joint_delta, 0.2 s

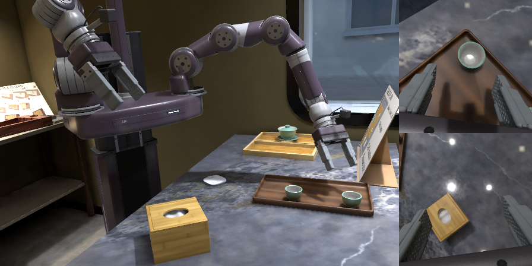R joints 17 0 7 127 54 38 80, 419 -178 416, 43 39 -81, 67 -74 0, 94. L joints 45 64 10 85 85 34 37, 498 455 119, 58 -20 -79, -32 -95 1, 73. Torso joints 780. Base. Camera 1040 -410 503, -81 52 -26, 56 83 -8

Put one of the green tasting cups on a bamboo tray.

R500499500501500501499500 L470524479469462508543500 B500500500
